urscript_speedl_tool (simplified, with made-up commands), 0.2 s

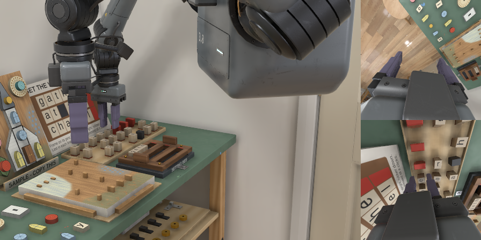R -216 537 1643, 0 100 0, 92 0 -39, 30. L -180 319 956, 0 100 0, -19 0 98, 94. Base. Camera 587, 0 31 95, 100 0 0

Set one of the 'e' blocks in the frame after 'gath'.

right: speedl(in_tool([0.000, 0.000, 0.045, 0.00, 0.00, 0.03]), a=5)
right: rq_move(173)
left: speedl(in_tool([0.000, 0.000, 0.000, 0.00, 0.00, 0.00]), a=5)
left: rq_move(0)
set_base([0.000, 0.000, 0.00])
